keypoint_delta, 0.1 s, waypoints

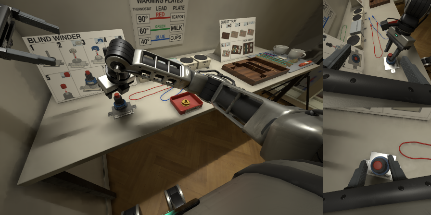R -189 275 355, -42 83 37, 67 0 75, 46. L -305 91 334, 78 48 41, 21 42 -88, 110. Camera 1234, 0 71 70, 100 0 0

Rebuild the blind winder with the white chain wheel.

R502487497500500500500500500 L500500500
